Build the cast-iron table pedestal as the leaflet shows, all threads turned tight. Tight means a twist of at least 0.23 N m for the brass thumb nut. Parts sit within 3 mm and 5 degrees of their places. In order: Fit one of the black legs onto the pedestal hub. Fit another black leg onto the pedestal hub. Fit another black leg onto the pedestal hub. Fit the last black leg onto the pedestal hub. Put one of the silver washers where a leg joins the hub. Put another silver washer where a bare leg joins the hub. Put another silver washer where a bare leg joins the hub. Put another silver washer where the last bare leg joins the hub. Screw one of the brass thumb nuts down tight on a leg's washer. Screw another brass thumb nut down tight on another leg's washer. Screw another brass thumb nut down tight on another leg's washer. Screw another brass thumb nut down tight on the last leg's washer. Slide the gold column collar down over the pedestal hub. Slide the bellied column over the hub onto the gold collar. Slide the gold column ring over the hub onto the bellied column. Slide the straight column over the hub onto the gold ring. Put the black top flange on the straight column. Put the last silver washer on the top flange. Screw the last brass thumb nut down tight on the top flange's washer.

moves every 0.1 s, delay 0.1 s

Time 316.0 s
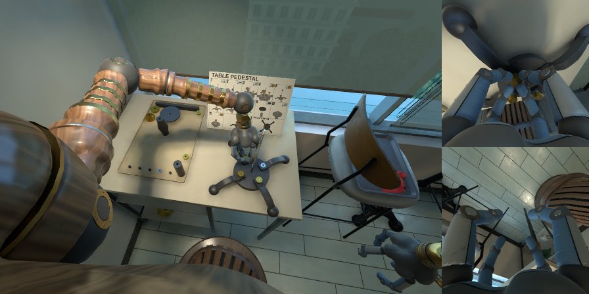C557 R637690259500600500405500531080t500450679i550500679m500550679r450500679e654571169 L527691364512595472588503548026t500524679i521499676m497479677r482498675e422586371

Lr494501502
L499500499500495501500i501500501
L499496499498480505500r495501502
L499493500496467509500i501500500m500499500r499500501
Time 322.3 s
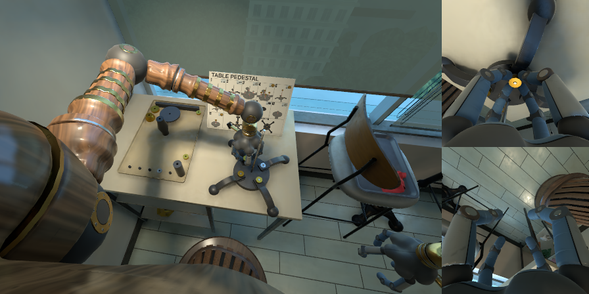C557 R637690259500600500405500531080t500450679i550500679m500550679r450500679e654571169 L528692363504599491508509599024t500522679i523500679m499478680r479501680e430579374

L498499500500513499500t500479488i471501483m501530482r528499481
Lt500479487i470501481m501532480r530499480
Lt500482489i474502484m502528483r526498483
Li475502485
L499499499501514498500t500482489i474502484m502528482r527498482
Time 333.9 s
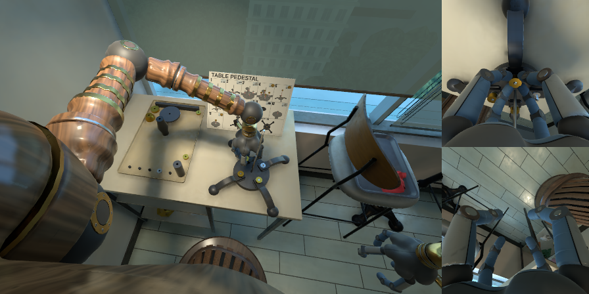C557 R637690259500600500405500531080t500450679i550500679m500550679r450500679e654571168 L528692362504600491534507594021t500520678i521499678m499479678r480501678e431576374

Lt500479487i470503480m503529481r528498481
L498497499500506499500r529498481e504495501
L498497499500524498500i470503481m504529481
L499497499501538496500
L499497499501528497500i471506482m507528482r529495481
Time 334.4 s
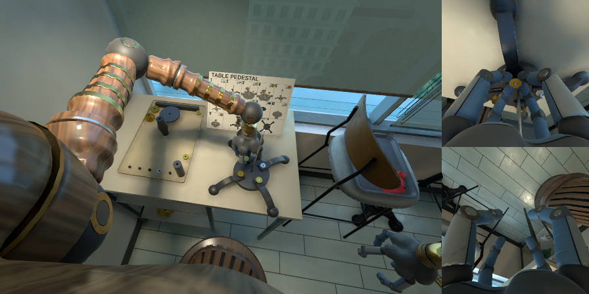C557 R637690259500600500405500531080t500450679i550500679m500550679r450500679e654571168 L527692362504599491555506583020t500520678i520496678m496480678r480503678e432575375

L499497499500511499500i472510482m510528481r529492481
L499497498500503499500
Li473513483m513528482r529489481
hold
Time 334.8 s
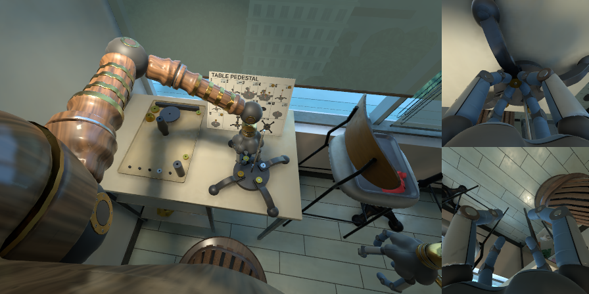C557 R637690259500600500405500531080t500450679i550500679m500550679r450500679e654571168 L527692362504600491568504573020t500520678i519494677m494481677r480505678e432575375

Lt499479488i473514482m514528482r529488481
hold
Lt499479487i472515481m515528481r529487480
hold
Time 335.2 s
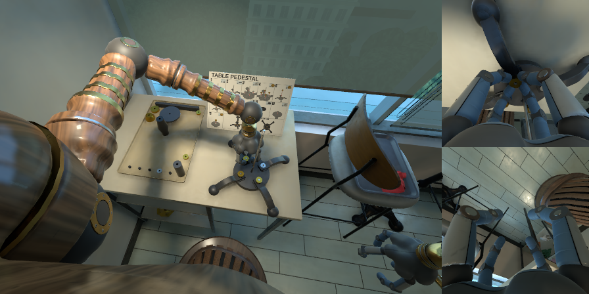C557 R637690259500600500405500531080t500450679i550500679m500550679r450500679e654571168 L527692362504600491568504573020t500520678i519495678m495481678r480504678e431575375

Lt499479487i472516481m515528481r528486481
L499497499
hold
Lt499483490i476511485m509524485r525491485
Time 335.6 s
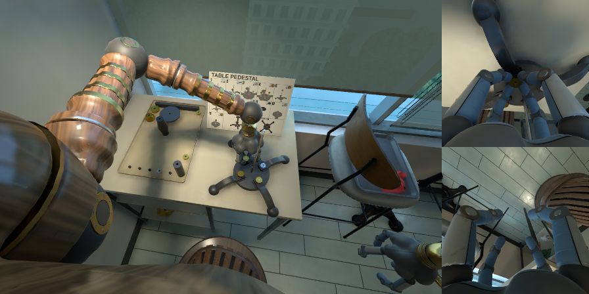C557 R637690259500600500405500531080t500450679i550500679m500550679r450500679e654571168 L528692362504599491568504573020t500520678i520497678m497481678r480503678e431575375

Lt500493496i491504495m504509495r509496495
Lt500501500i500499500m499500500r500501500
Lt500501500i501500500m500499500r499500500
Lt500501500i501500500m500499500r499499500
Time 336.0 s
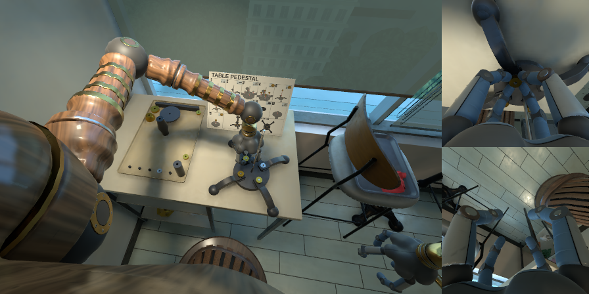C557 R637690259500600500405500531080t500450679i550500679m500550679r450500679e654571168 L528692362504599491569504573024t500522679i521496678m496479678r479504678e431575375

Lt500501499i501501499m501498499r498499499
Lt500504499i504501499m501495499r495499499
Lt500506499i506503499m502494500r494498500
Lt500504500i505503500m502495501r495498501
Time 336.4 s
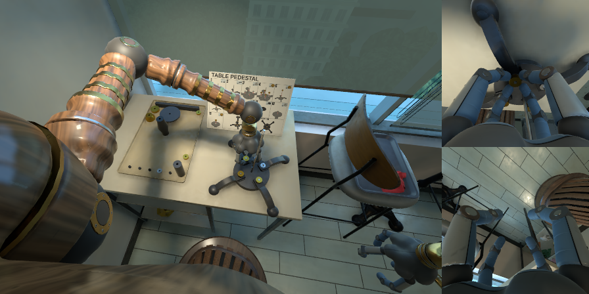C557 R637690259500600500405500531080t500450679i550500679m500550679r450500679e654571168 L528692363504599491569504572030t500526678i524497678m497476677r475503677e431574375

Lt500502501i503502501m502497501r497498501
L498498500i501501501
L497488504499500500500m501499501e499490501
L493476509497500499500
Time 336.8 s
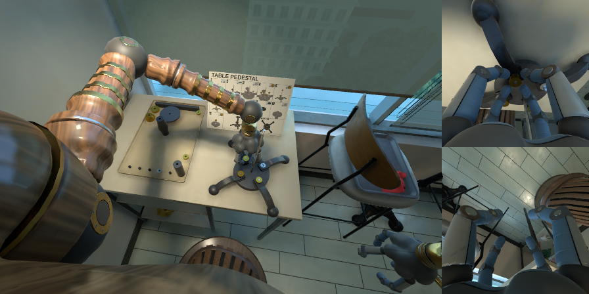C557 R637690259500600500405500531080t500450679i550500679m500550679r450500679e654571168 L527691363504599490569504572037t500529679i529499678m499472678r472500678e431574375

L483467518491497496500
L470463526486493494500
L456464520492486497500e447486488
L446468507501480502500e448468486
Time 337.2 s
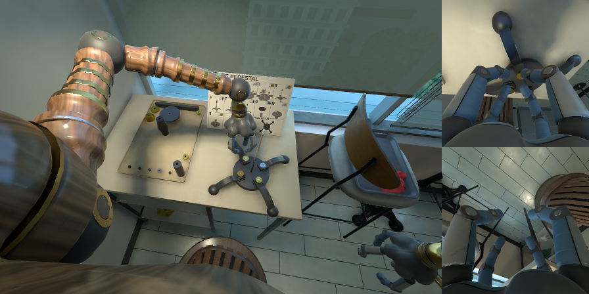C557 R637690259500600500405500531080t500450679i550500679m500550679r450500679e654571168 L518676371511597478564510576038t500529679i529500679m500471679r472500678e417569373

L440474498506475504500e448462481
L436483496507473505500e447466476
L434493496507472504500e449475472
L434501497508472503500e451483469
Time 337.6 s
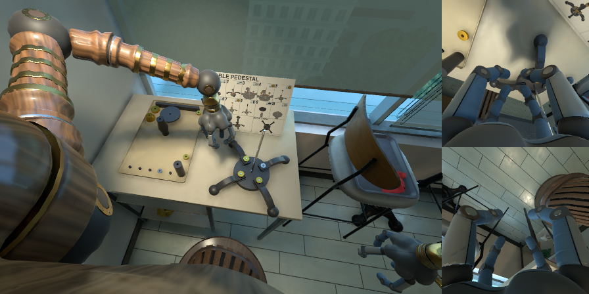C557 R637690259500600500405500531080t500450679i550500679m500550679r450500679e654570169 L492667372511599492530504595038t500529679i529500679m500471679r472500678e394554364

L435509498508473502500
L437518498508474501500
L445529498507476500500
L455537498506480499500
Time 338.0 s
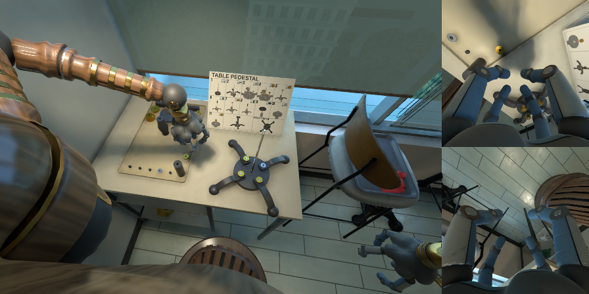C557 R637690259500600500405500531080t500450679i550500679m500550679r450500679e654571169 L465673372510599509489492599038t500529679i529500679m500471679r472500678e371551349

L471538498504488500500
L485533498502494500500
L495520499
hold
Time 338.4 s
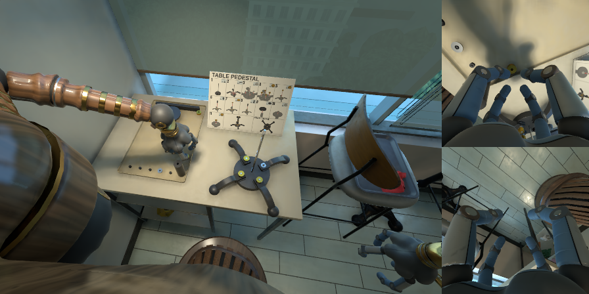C557 R638690259500600500405500531080t500450679i550500679m500550679r450500679e655571169 L454688371509598515472489595038t500529679i529500679m500471679r472500678e361564339

hold
hold
hold
hold
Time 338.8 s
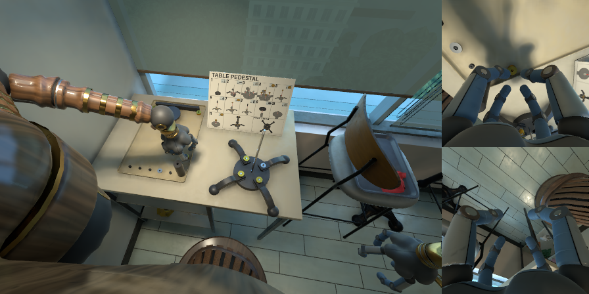C557 R637690259500600500405500531080t500450679i550500679m500550679r450500679e654571169 L454688372509598515472488595038t500529679i529500679m500471679r472500678e361566339

L499500500
L500501500
hold
hold
hold
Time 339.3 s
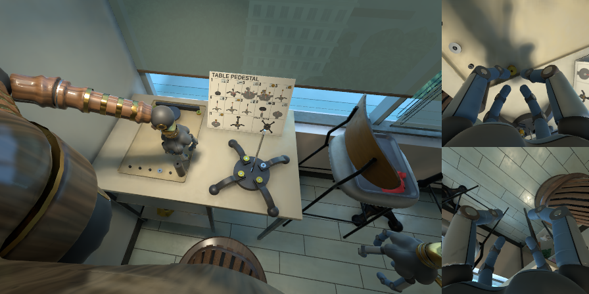C557 R637690259500600500405500531080t500450679i550500679m500550679r450500679e655571169 L454689372509599515473488595038t500529679i529500679m500471679r472500678e361566339

L498504499500493500500
L496508500500487500500
L496512500501484500500
L496515500501484501500
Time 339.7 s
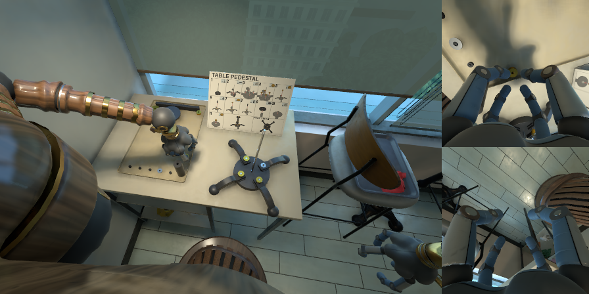C557 R637690259500600500405500531080t500450679i550500679m500550679r450500679e655571169 L453691372507598516461488591038t500529679i529500679m500471679r472500678e360570338

L497520499500488501500
L499522499500493500500
L500518499
L499512499
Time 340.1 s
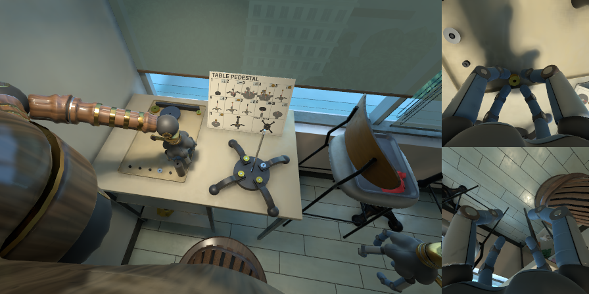C557 R637690259500600500405500531080t500450679i550500679m500550679r450500679e655571169 L453700372504599517447488584038t500529679i529500679m500471679r472500678e361580337

L499505499
hold
hold
Lt500497500i498500500m500502500r502500500
Lt500495500i496500500m500504500r504500500
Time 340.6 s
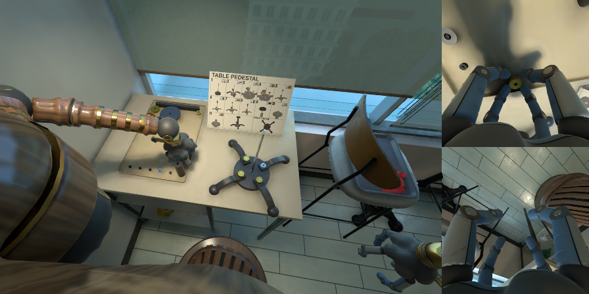C557 R637690259500600500405500531080t500450679i550500679m500550679r450500679e655571169 L452702372504598517447488584036t500529679i528500679m500473679r472500678e361583337

Lt500495500i496500500m500504500r504500500
Lt500495500i496500500m500505500r505500500
Lt500495500i496500500m500499500r499499500
Lt500495500i495500500
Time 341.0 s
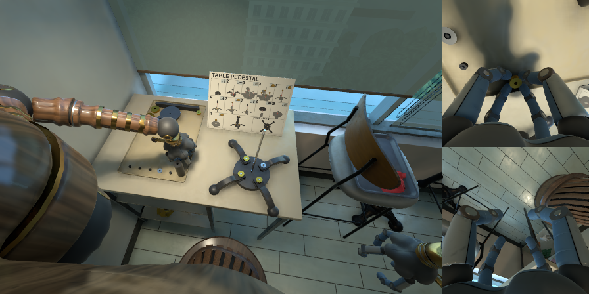C557 R637690259500600500405500531080t500450679i550500679m500550679r450500679e655571169 L452702372504598517447488584027t500522679i524500679m501476679r475501679e361583337

Li495500500
Lt500500499i495500500
Li495500500
Lt500497499i498500499m500502499r502500499
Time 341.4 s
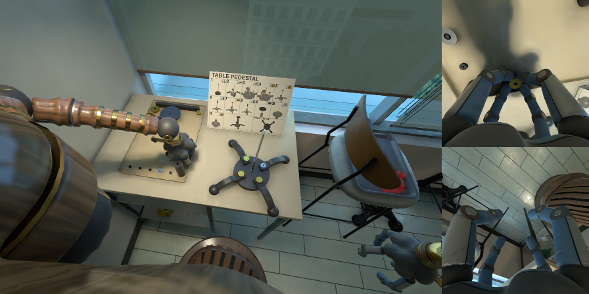C557 R637690259500600500405500531080t500450679i550500679m500550679r450500679e655571169 L452702372504598517447488584026t500520679i519500679m500474679r473500679e361583337

Lt500494498i495500496m500506497r507500497
Lt500492497i491500494m500510495r512500495
Lt500495497i493500496m499508496r509500496
hold
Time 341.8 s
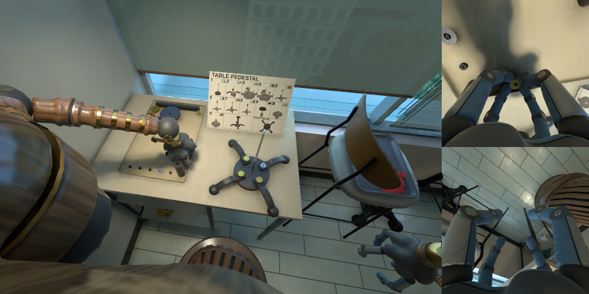C557 R637690259500600500405500531080t500450679i550500679m500550679r450500679e655571169 L452702372504598517447488584022t500517678i517500678m501475678r474500679e361583337

L499499499i494500497
L499492499m499507497
L501483501500499500500
L507474506500496500500
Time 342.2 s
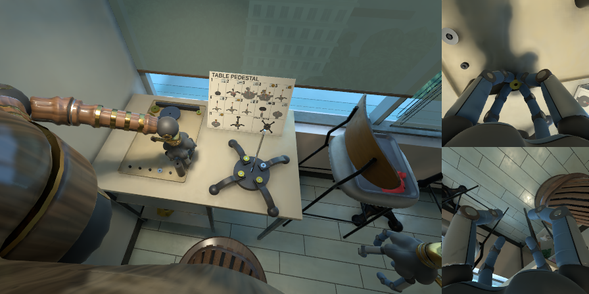C557 R637690259500600500405500531080t500450679i550500679m500550679r450500679e655571169 L452700372504598517447487584022t500517678i517500678m501475678r474500679e361582337

L515468514499492499500
L528467526498487499500t500494497i493500496m499509496r510500495
L539469535497481499500t500493497i492500496m499511495r511500495
L546471537497477499500i491500496r512500495e542502537
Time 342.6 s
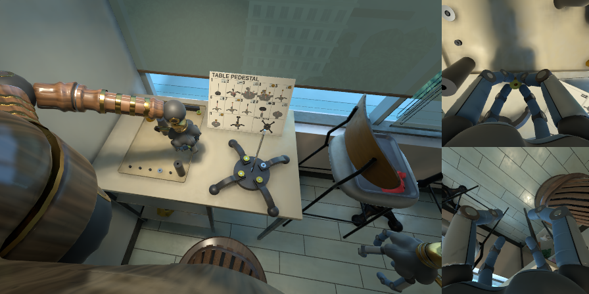C557 R638690260500600500405500531080t500450679i550500679m500550679r450500679e655571169 L462686381502599516434490574022t500517678i517500677m501476678r474500678e365577343

L548472534497475499500e545502536
L552474529498473499500r512500494e549505534
L555476525498471499500e553506532
L559480518498468499500e559508530
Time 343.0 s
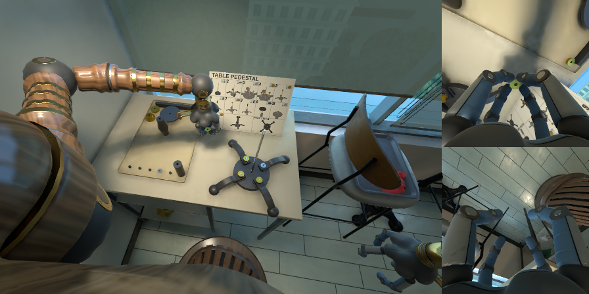C557 R637690259500600500405500531080t500450679i550500679m500550679r450500679e654571169 L484675395498599511410494543021t500517678i516500678m501476678r474500679e385579357

L561485511498465500500e563509527
L563491503498464501500e567510523
L564496496499463501500e567513517
L563498488500462501500e566513512
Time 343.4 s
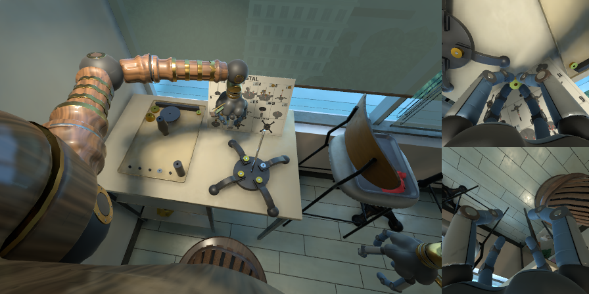C557 R637690259500600500405500531080t500450679i550500679m500550679r450500679e654571168 L511670399493600504401494491021t500517678i517500678m501476678r474500678e412582369

L560499480500463502500e564512507
L557499472501464502500e560511503
L553499465501466502500e556511499
L545500456501470502500e548512496
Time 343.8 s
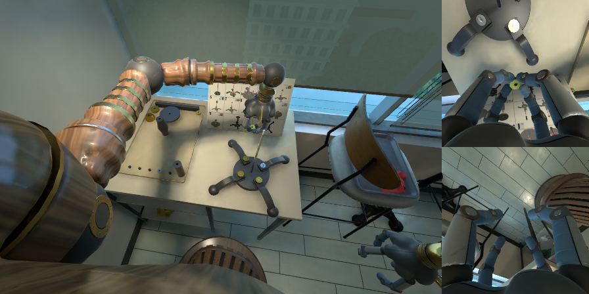C557 R637690259500600500405500531080t500450679i550500679m500550679r450500679e654570168 L538669389488599499421490439021t500517678i516500678m501476678r474500678e440587373

L538500450501473502500e542509495
L531502446501475503500t500493496i492499496r512499494
L523504447501478503500
L506512456500484501500
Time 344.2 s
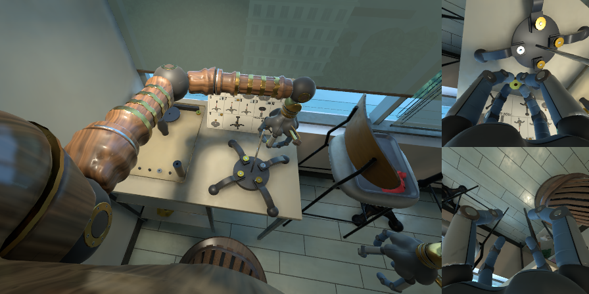C557 R637690259500600500405500531080t500450679i550500679m500550679r450500679e653571168 L554670367485599495453488413021t500516678i517500678m501476678r474500678e459592371

L489520466500489501500e495518495
L480520480500494500500
L481515490
L489508496
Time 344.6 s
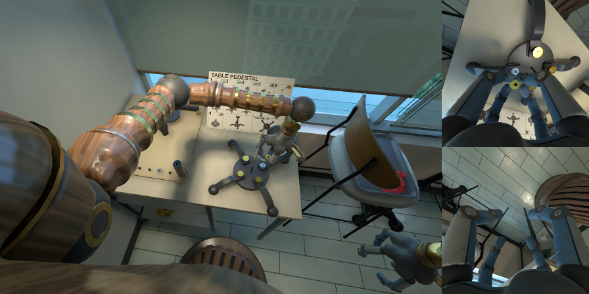C557 R637690259500600500405500531080t500450679i550500679m500550679r450500679e654571169 L550678354484599493466488407021t500516678i517500678m501475678r474499678e458599369

Lt500496498i496499498m499508497r508500496
L499499499
hold
hold
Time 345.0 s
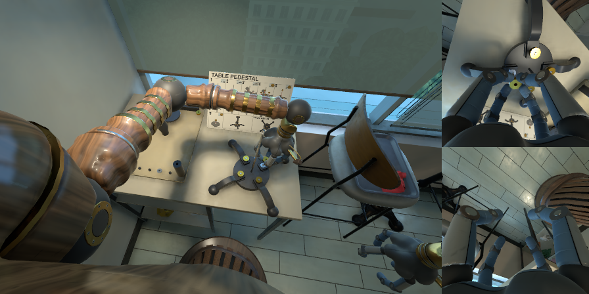C557 R637690259500600500405500531080t500450679i550500679m500550679r450500679e654571169 L549679353484599493465488407022t500516678i517499678m501475679r474499678e456601368

Le505486504
Le507473508
L499499500t500495498m499509496r509500496e508468509
Lt500494497i494500497m499511495r511500495e509471507
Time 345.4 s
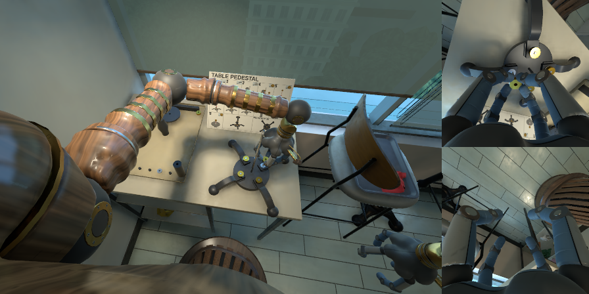C557 R637690259500600500405500531080t500450679i550500679m500550679r450500679e654571169 L549680353484599493465488407022t500516678i517499678m501475679r474499678e457595370

Li493500496m499512494e509471506
Lt500493496i492499496r512499494e510470505
Le510470504
Le513471502
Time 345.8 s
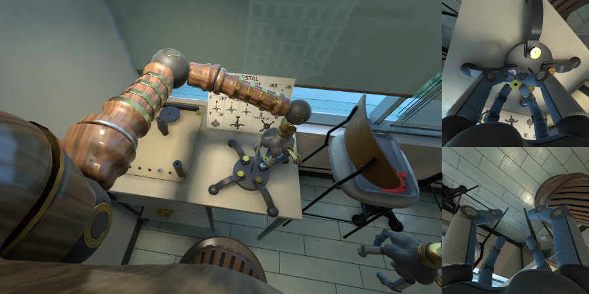C557 R637690259500600500405500531080t500450679i550500679m500550679r450500679e654571169 L549679354484599493465488407021t500516678i517499678m501475678r474499678e460581373

Le513472501
Le513472500
Le513473499
Le515474498
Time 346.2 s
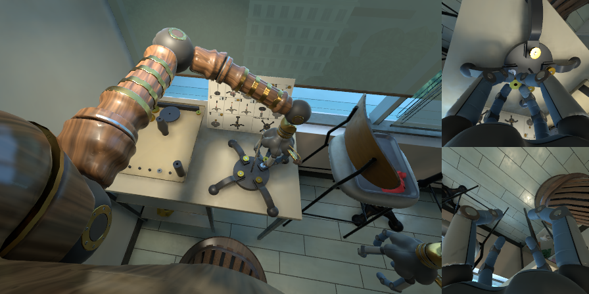C557 R637690259500600500405500531080t500450679i550500679m500550679r450500679e654571169 L549680353484599493465488407021t500516678i517499678m501475678r474499678e465569374

Le510483498
Lt501494497i494499497r511500495
Lt501496498i496500498m499509496r508500496
hold
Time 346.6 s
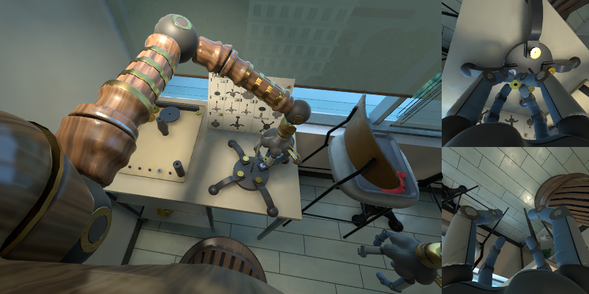C557 R637690259500600500405500531080t500450679i550500679m500550679r450500679e653571169 L548680354484599493465488407021t500516678i517499678m501475678r474499678e468561373

Lt501496498
Li496499498
L499502499
L498510500501500500500
L498515500502500500500
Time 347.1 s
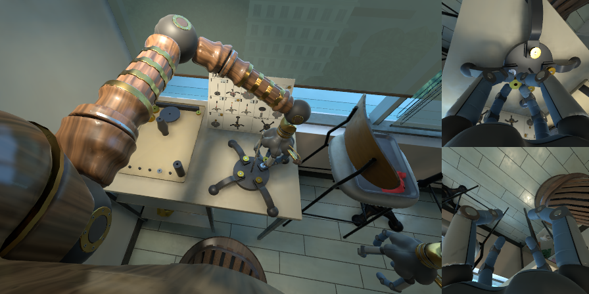C557 R637690259500600500405500531080t500450679i550500679m500550679r450500679e654571169 L549680354484599493465488407021t500517678i517500678m501475678r474499678e468561373

L498514499
L498509499
L499504499
L499501499e505498499
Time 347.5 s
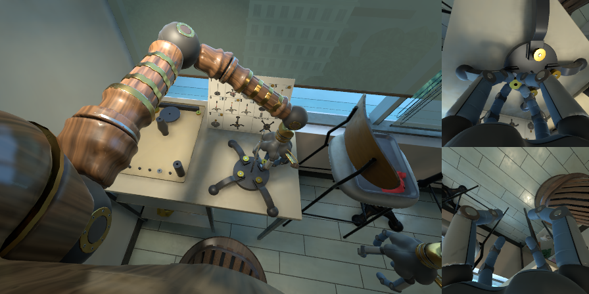C557 R637690259500600500405500531080t500450679i550500679m500550679r450500679e653571169 L548686354484599494466489407021t500517678i517500678m501475678r474499678e469565373

L498501499e504498499
Le503501499
L499500499
L499501499
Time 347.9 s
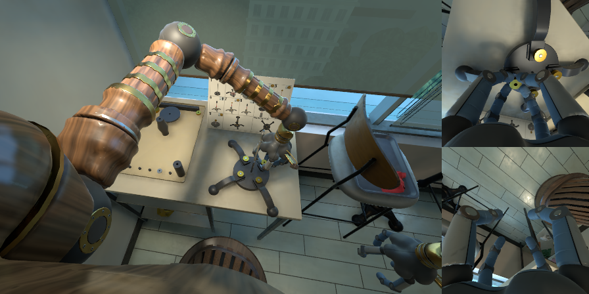C557 R637691259500600500405500531080t500450679i550500679m500550679r450500679e653571169 L548688354484599494465489407021t500517678i517500678m501475678r474499678e470565373

L499502499
L500500500
L499500501
L498500500
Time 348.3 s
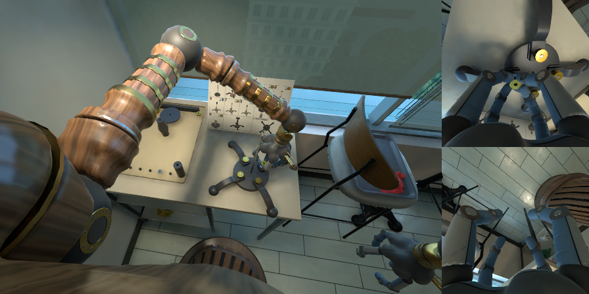C557 R637692259500600500405500531080t500450679i550500679m500550679r450500679e654572169 L549689354484599495465489407021t500517678i517500678m501476678r474500678e471567373

L497500500t501495497m498509495
L497500499
L498500498
L499501498
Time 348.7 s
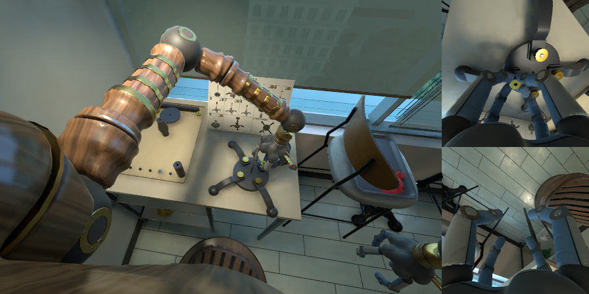C557 R637692259500600500405500531080t500450679i550500679m500550679r450500679e654572169 L548690354484599494465489407021t500517678i517500678m501475678r474500678e470567373

L499502499
L499502500
hold
L499499499
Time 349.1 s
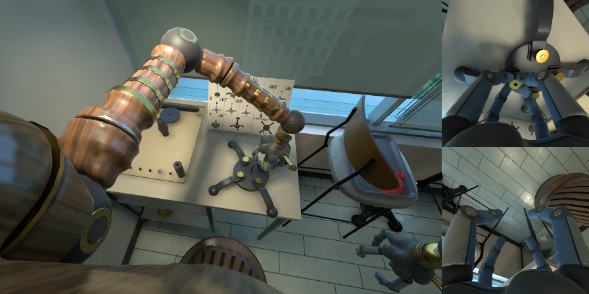C557 R637692259500600500405500531080t500450679i550500679m500550679r450500679e654572169 L548691354484599494466489407021t500517678i517499678m501475678r474500678e470568373

hold
hold
L499503500
L499506500
L499505499t501494497i495499497m498510495r509499496
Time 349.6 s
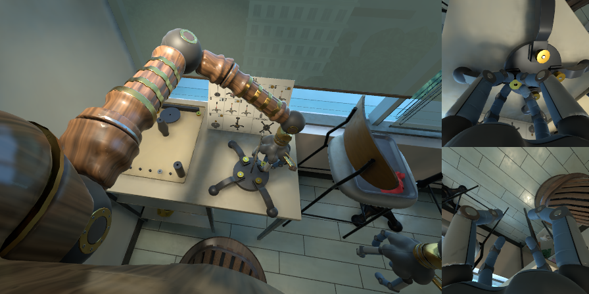C557 R637692259500600500405500531080t500450679i550500679m500550679r450500679e654572169 L548692354484599494466489407021t500517678i517499678m501475678r474500678e471568373

L499501499500500501500
L498500501498500503500t501493497i494499497m499511495r511499495
L498501503496500506500t501493496i493499497m499513494r512499495
L498501505496499508500t501491495i491499496m498514493r513499494
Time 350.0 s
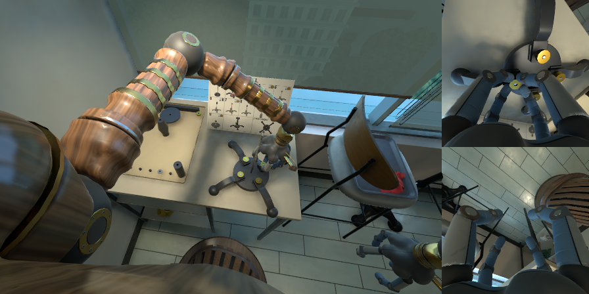C557 R637692259500600500405500531080t500450679i550500679m500550679r450500679e654572169 L548692354481598492466486407021t500517678i517500678m501476678r474500678e472570372

L497501505496503508500t501491495e515514495
L497501505493519503500t501490494m498512494e501522498
L496501504489535497500t501490495
L496501504488543495500
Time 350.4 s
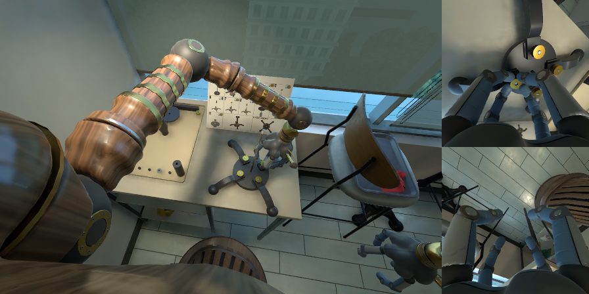C557 R636690260500600500405500531080t500450679i550500679m500550679r450500679e653570169 L548690355473595487450475417021t500518679i517501678m501478677r475501678e475574372

L497501504488545494500t501489494m497510495r511496494e500505499
L497502504488545494500e502504499
L498502504488544495500t501488494i489497494m496509496r510496496e501503499
L499501503489540495500t501488494i488497493r509497497e501504499
